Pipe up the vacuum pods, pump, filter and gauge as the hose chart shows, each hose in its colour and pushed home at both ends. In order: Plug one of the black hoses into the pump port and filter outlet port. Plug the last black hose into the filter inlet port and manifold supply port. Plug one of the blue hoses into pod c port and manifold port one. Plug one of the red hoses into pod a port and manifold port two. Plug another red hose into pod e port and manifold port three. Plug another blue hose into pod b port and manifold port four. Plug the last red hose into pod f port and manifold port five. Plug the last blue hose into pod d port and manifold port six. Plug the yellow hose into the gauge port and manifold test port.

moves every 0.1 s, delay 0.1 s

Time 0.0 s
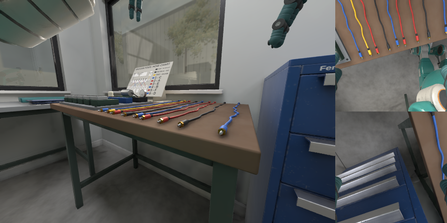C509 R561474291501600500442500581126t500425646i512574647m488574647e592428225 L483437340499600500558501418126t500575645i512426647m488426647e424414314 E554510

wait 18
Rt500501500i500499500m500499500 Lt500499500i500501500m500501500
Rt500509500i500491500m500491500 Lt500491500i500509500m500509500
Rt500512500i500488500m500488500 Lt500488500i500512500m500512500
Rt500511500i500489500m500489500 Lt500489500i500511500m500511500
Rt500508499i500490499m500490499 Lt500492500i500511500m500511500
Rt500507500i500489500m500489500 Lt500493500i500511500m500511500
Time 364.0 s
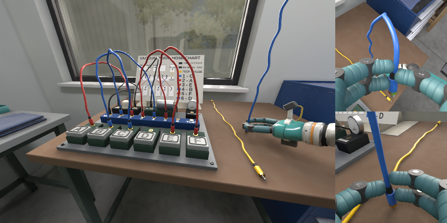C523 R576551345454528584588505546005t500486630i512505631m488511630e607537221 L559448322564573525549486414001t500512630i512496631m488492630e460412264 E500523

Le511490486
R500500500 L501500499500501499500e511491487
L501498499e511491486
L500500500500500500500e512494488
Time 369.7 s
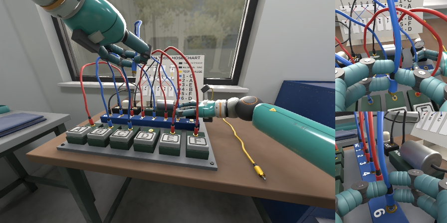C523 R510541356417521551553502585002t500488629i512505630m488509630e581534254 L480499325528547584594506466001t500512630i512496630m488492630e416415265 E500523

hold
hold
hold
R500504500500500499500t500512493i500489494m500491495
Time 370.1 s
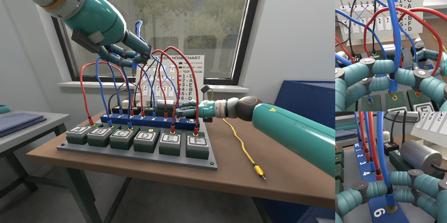C523 R510541356417521551553502585002t500488629i512505630m488509630e581534254 L480499325528547584594506466001t500512630i512496630m488492630e416415265 E500523

R500509500500500498500t500514491i500488493m500490494
R500512500
R500514500
R500515499499500499500
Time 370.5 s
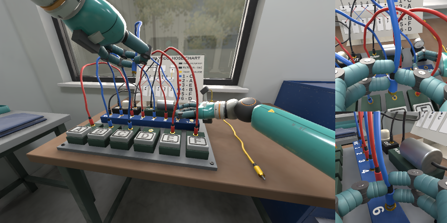C523 R510543356417522551553501585001t500488629i512504630m488509630e580534255 L480499325528547584594506466001t500512630i512496630m488492630e416415265 E500523

R500517499
R500516499
hold
R501509500
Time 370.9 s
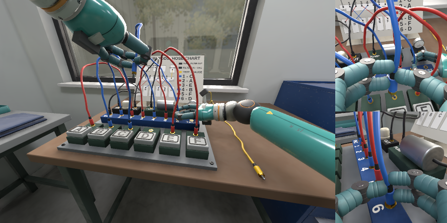C523 R510544356417522551553501585001t500488629i512504630m488509630e580534255 L480499325528547584594506466001t500512630i512496630m488492630e416415265 E500523

R501506500
R501505500
hold
hold
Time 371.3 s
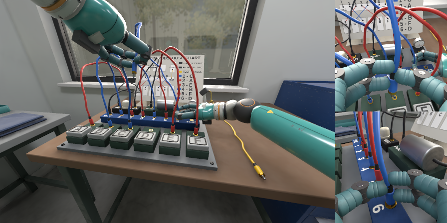C523 R510544356417523551553502585001t500488629i512504630m488509630e580534255 L480499325528547584594506466001t500512630i512496630m488492630e416415265 E500523

hold
hold
R501502500
R500499500
hold
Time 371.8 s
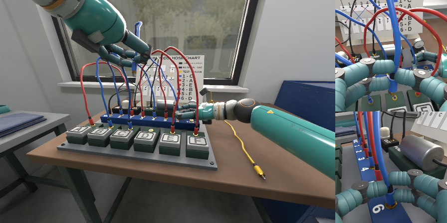C523 R510544356417523551553501585001t500488629i512504630m488509630e580534255 L480499325528547584594506466001t500512630i512496630m488492630e416415265 E500523

R500499500500500501500
Rt500509494i500495496m500494496
Rt500499499i500506499m500503499
Rt500493501i500514500m500509500
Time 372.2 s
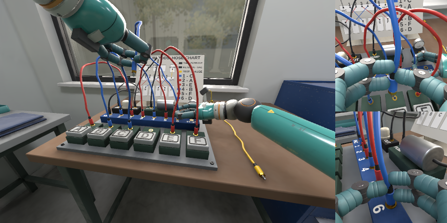C523 R510544356417523551553502585002t500488629i512504630m488509630e581534254 L480499325528547584594506466001t500512630i512496630m488492630e416414264 E500523

Rt500492501i500513500m500510501
Rt500492501i500511500m500508501
R500502500t500497500i500505501m500504501
Ri500501500m500501500
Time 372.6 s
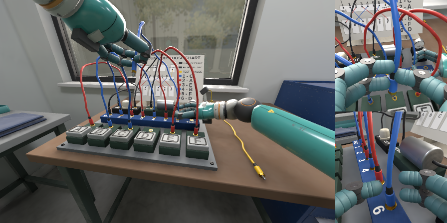C523 R510543356417522551553502585021t500480630i512518630m488518630e580534255 L480499325528547584594506466001t500512630i512496630m488492630e416415264 E500523

hold
hold
hold
hold
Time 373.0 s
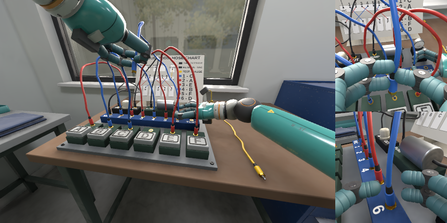C523 R510543356417523551553502585022t500480630i512519630m488519630e580534255 L480499325528547584594506466001t500512630i512496630m488492630e416415264 E500523

hold
R500502500
hold
hold
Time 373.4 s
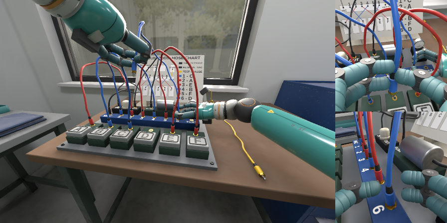C523 R510544356417523551553502585022t500480630i512519630m488519630e580534255 L480499325528547584594506466001t500512630i512497630m488492630e416415265 E500523

hold
R512495492 L502520505507501498500
R524490485 L505540509513502495500
R530487483 L506549510514502494500e498574544
